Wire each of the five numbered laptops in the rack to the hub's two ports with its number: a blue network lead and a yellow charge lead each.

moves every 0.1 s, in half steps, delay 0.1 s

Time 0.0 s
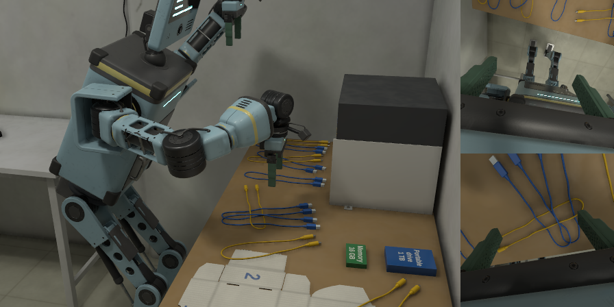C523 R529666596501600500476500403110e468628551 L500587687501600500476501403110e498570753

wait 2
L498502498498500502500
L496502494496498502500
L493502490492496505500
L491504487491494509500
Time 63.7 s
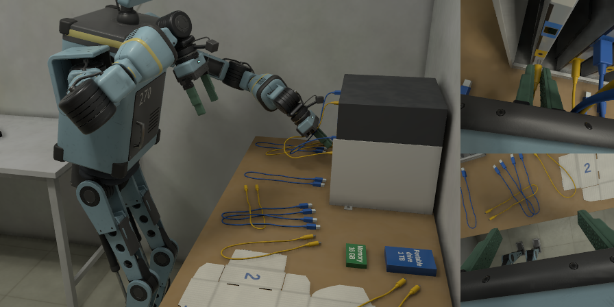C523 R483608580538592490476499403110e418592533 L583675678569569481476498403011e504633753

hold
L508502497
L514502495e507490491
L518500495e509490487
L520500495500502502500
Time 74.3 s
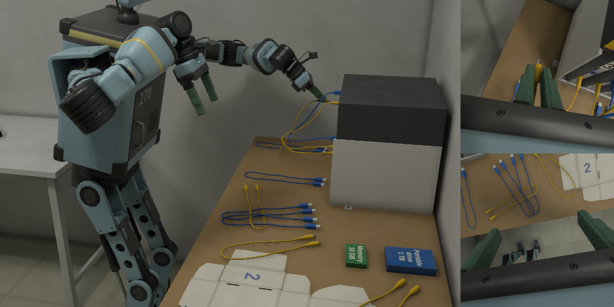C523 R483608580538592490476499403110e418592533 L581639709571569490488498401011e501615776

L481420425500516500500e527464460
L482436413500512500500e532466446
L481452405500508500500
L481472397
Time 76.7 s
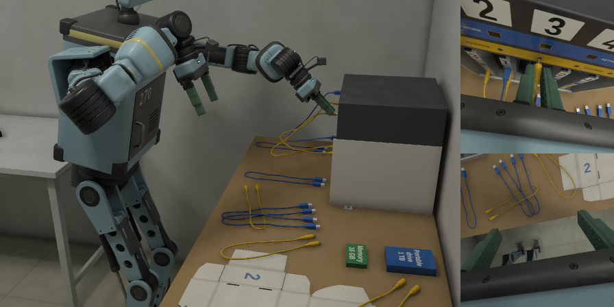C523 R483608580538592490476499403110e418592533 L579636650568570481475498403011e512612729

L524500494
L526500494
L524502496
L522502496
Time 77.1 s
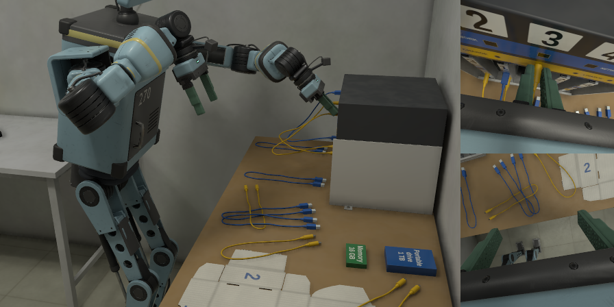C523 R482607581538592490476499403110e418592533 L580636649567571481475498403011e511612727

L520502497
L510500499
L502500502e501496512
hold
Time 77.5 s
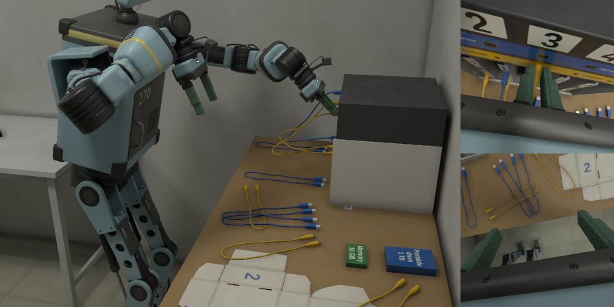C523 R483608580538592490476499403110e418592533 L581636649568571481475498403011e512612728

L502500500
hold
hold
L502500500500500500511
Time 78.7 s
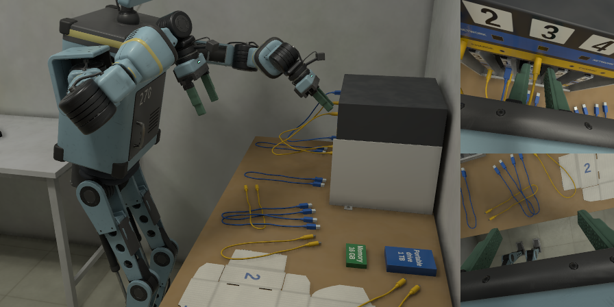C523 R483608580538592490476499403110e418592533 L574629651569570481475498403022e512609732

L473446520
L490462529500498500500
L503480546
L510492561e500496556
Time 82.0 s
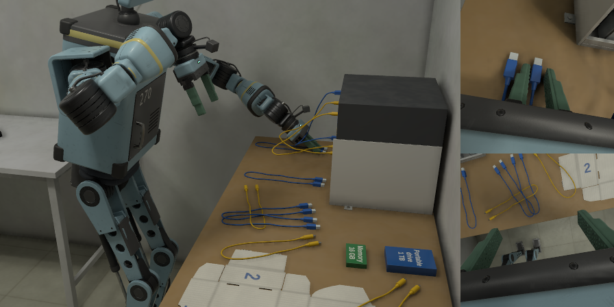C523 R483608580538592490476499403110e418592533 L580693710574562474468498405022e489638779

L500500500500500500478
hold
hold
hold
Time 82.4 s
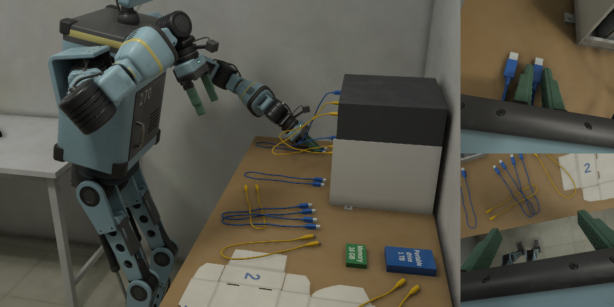C523 R483608580538592490476499403110e418592533 L580693710574562474468498405013e489638779

L500496500
L498476502
L498452502500498500500
L498428494500496500500
L495418482500496500500e514466505
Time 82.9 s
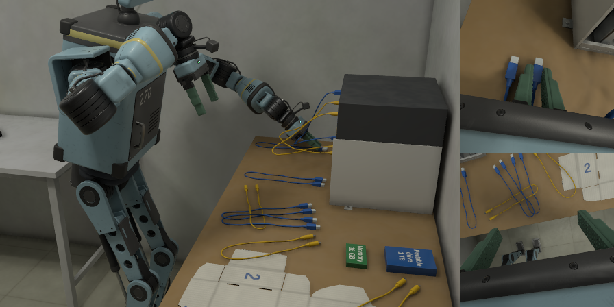C523 R483608580538592490476499403110e418592533 L580686710575561474469498405013e490635781

L495422458500496500500e523472486
L498434440500494500500
L499448424500494502500
L500452418500494500500
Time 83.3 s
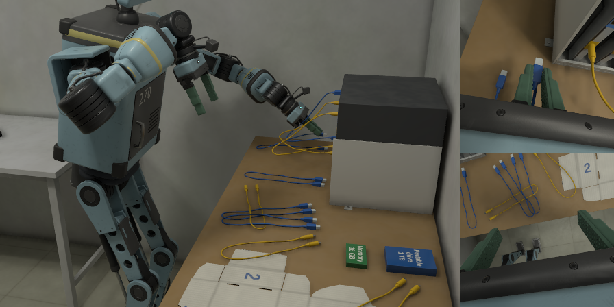C523 R483608580538592490476499403110e418592533 L579669698575562477473498404013e496631775

L506460417500494500500
L514466419
L519476432500498500500e530492436
L519488453e521490452
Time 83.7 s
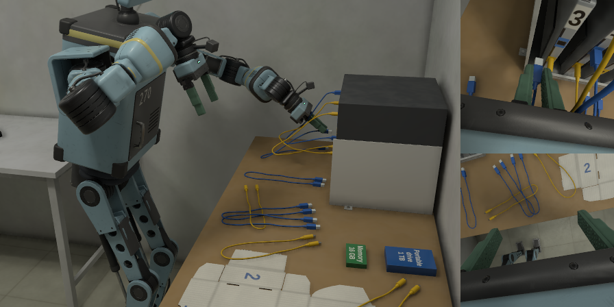C523 R483608580538592490476499403110e418592533 L581662683576562479475498403013e503631760

L512496477
hold
L500500500
hold
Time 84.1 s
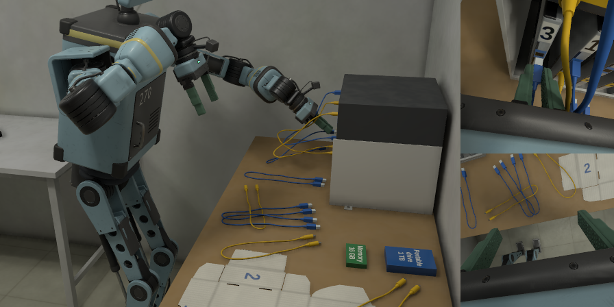C523 R483608580538592490476499403110e418592533 L583661678576562480476498403013e504630757

hold
L506500498
L512500497
L518500497
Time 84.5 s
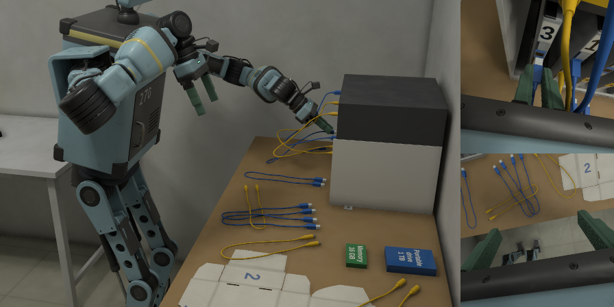C523 R483608580538592490476499403110e418592533 L584661678576562480476498403013e504630756

L522500494
L524500492
L526500492
L528502494500500498500
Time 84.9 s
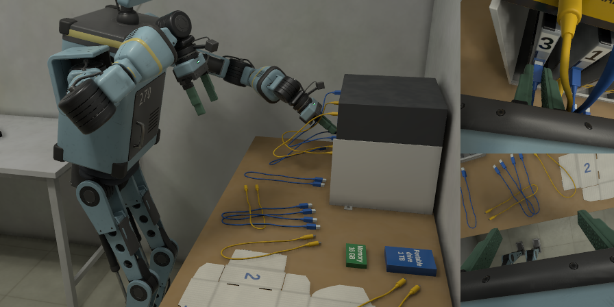C523 R483607580538592490476499403110e418592533 L587661677576562480476498403013e505630753

L530502494
hold
hold
L512500497
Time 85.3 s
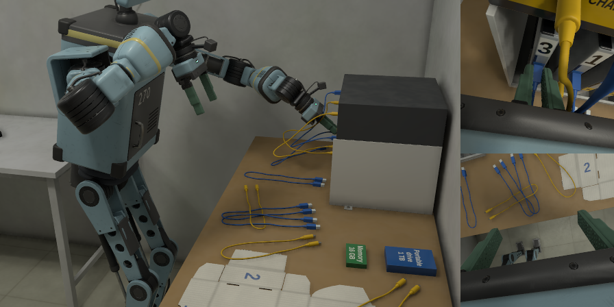C523 R482607581538592490476499403110e418592533 L588661677576562480476499403013e505630752

L504500500
hold
hold
L504500498
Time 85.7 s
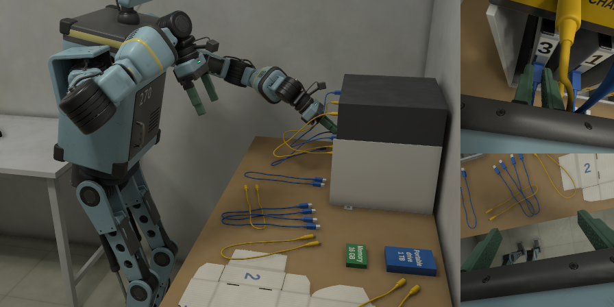C523 R483608580538592490476499403110e418592533 L588661677576562480476499403013e505630753

hold
L504500498500500500510
L504500500500500500509
hold
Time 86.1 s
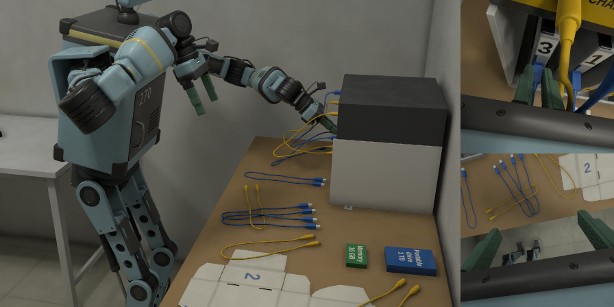C523 R483608580538592490476499403110e418592533 L588661677576561480475499403021e505630753

L502500500
L498496500
L482484505
L465472513
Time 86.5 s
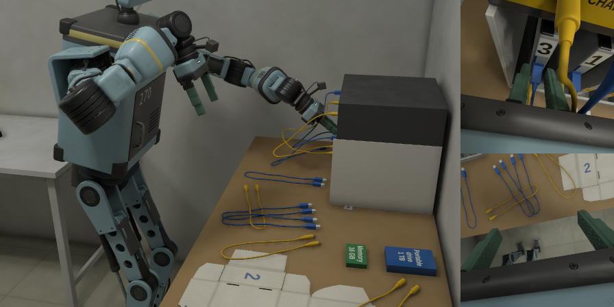C523 R483608580538592490476499403110e418592533 L587660677577561480475499403022e505630754

L462472523500498504500
L468480532500498506500e495484538
L483492549501500510500
L497506564503500514500
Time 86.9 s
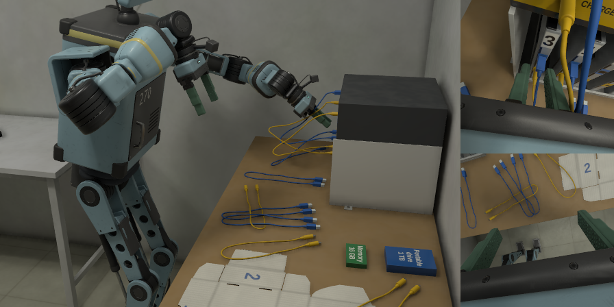C523 R483608580538592490476500403110e418592533 L580655683575563480476498403022e503627763

L504530578503494514500
L504552584503488510500
L502570582500482506500
L499576576500480502500e474522532
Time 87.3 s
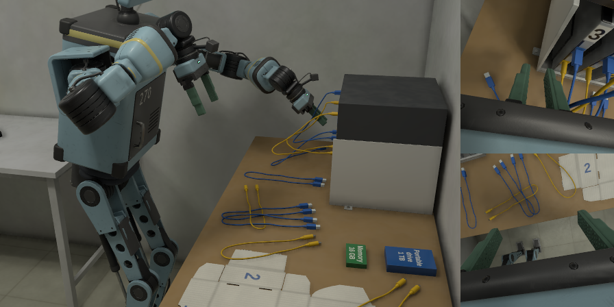C523 R483608580538592490476500403110e418592533 L581663699570570486482498402022e499629772

L499582572500478500500e476524528
L499578568500478498500e477526520
L498568558502482500500
L499546542500488500500
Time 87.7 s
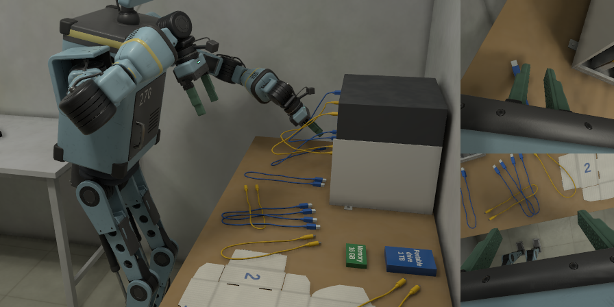C523 R483608580538592490476499403110e418592533 L581681716572570498499498400022e494634776

L498526522500492500500
L499510508
hold
hold
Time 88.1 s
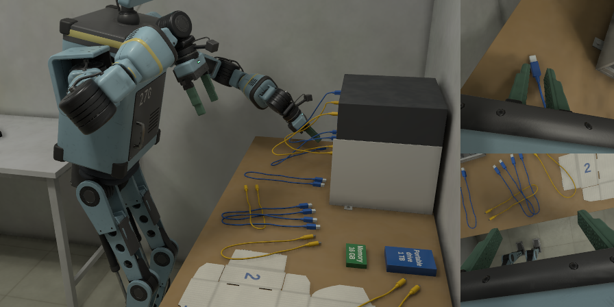C523 R483608580538592490476499403110e418592533 L581685719572570500503498400022e493635777

hold
L504502500500492500500
L508504499500480500500
L510508499500472500500
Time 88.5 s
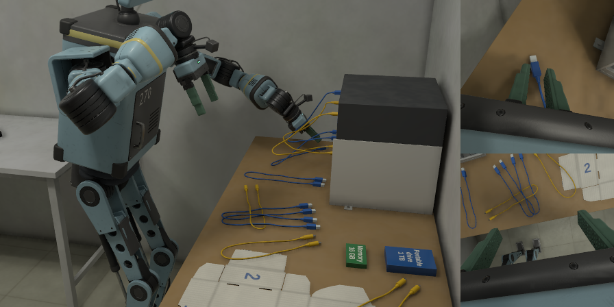C523 R483608580538592490476499403110e418592533 L581685719571570505509498400022e494637774

L512508499500466500500
L512510499500464500500
L512510499500466500500
L510514501502472500500
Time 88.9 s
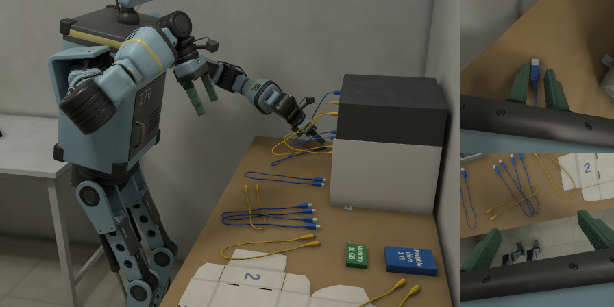C523 R483608580538592490476499403110e418592533 L584687719568570520531497405022e497640764

L506516500502480500500
L502522500500490500500e505504480
L500526500
L500518500
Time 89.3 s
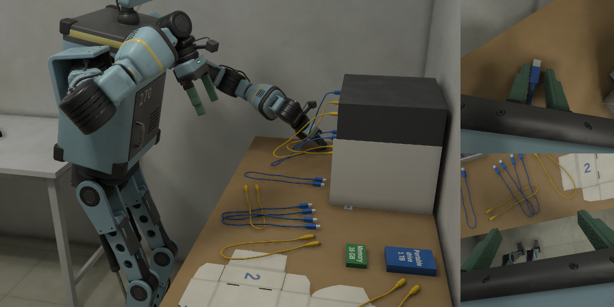C523 R483608580538592490476499403110e418592533 L585692719565570529542498409022e498641759

hold
hold
L500500500500500500478
hold
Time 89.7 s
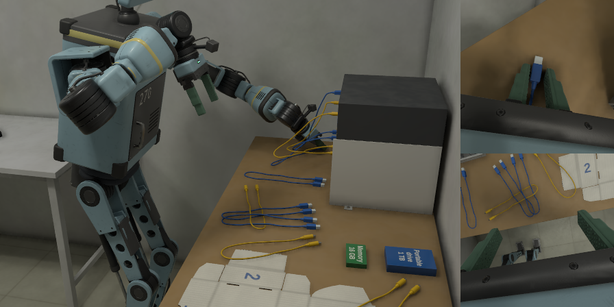C523 R483608580538592490476499403110e418592533 L585693719565570528542498409020e498642758

hold
hold
L500496500500502500500
L498476500500510500500
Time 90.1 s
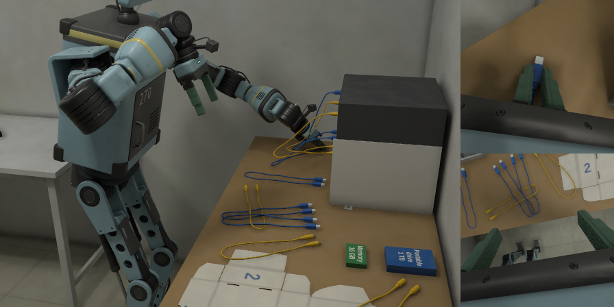C523 R483608580538592490476499403110e418592533 L585693719565570528542498409013e497642759

L496450498500518498500
L493422490500526498500
L491406483500530500500e505458546
L492400474500528502500e511452535
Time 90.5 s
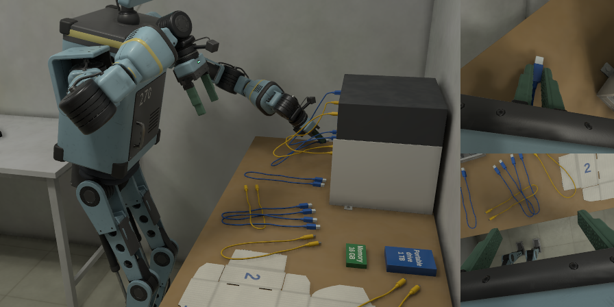C523 R483608580538592490476499403110e418592533 L583678717570569516525497403013e497636768

L492400469500526502500
L491398465500526500500
L491398465500526500500
L492400467500524500500
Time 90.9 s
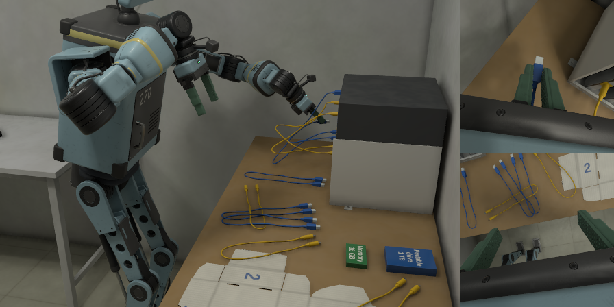C523 R483608580538592490476500403110e418592533 L581659710572569504508498400013e500627772

L492400467500524500500e514454503
L489400463500526502500e516452499
L489402461500524502500e516456493
L486412447500522500500e520462477
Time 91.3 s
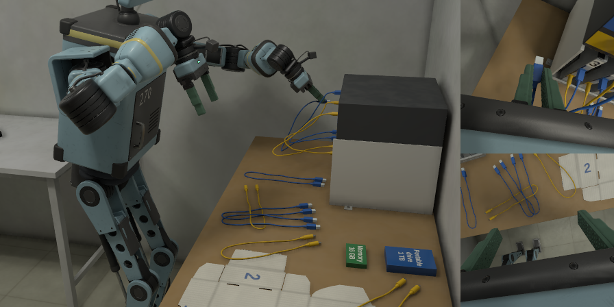C523 R483608580538592490476499403110e418592533 L579637703571570491489498401013e503618771

L485420431500520500500
L484442415500514500500
L483460403500510500500
L483480397
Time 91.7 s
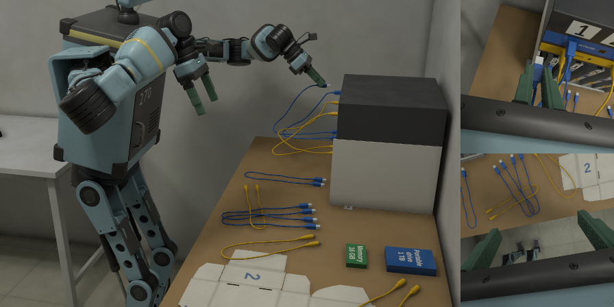C523 R483608580538592490476499403110e418592533 L575622685569570482476499403013e508612760

L483490397e520488416
L483496397500500498500e516488415
L485496401e510488413
L492508408e504494419
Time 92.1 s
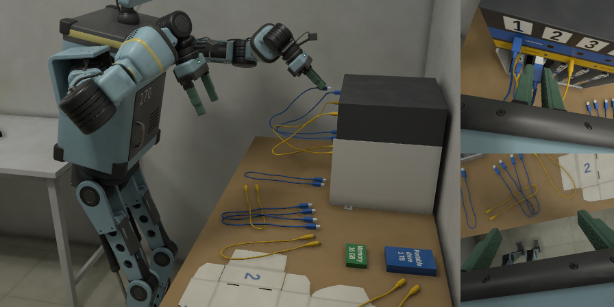C523 R483608580538592490476499403110e418592533 L572620666569570482476499403013e512610741

L503514424
L514530449
L522536472
L517526491
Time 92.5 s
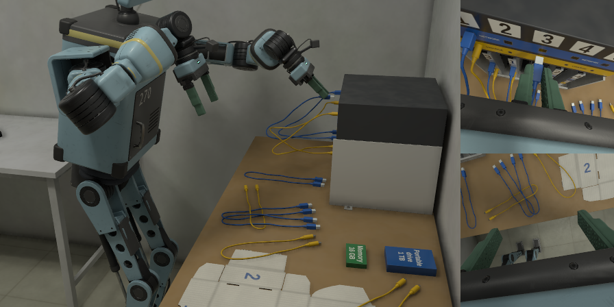C523 R483608580538592490476499403110e418592533 L574626651569570482476499403013e512611730

hold
hold
hold
hold
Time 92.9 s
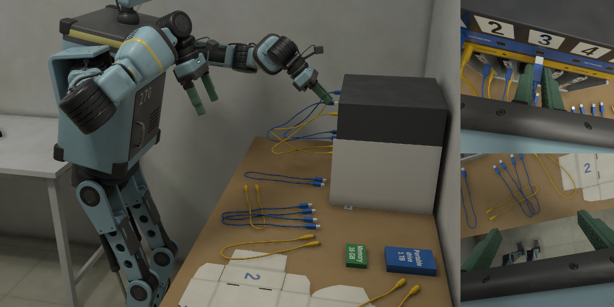C523 R483608580538592490476499403110e418592533 L575627651570569481476498403013e512611730

hold
L504500500500500502500
L506498500
L510496497
